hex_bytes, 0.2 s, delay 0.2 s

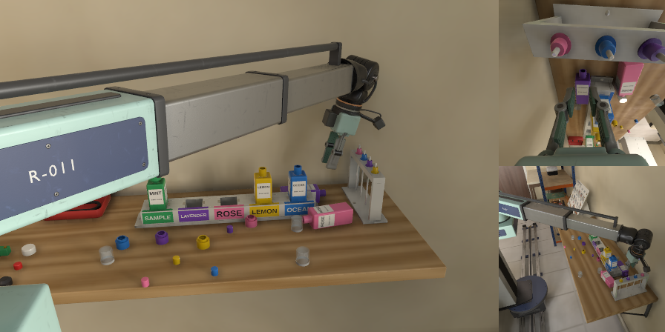R 193 418 972, -25 97 0, 15 4 -99, 25. Camera 530, -1 40 92, 100 3 0

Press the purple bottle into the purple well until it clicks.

8017FD8138017FE810BE7
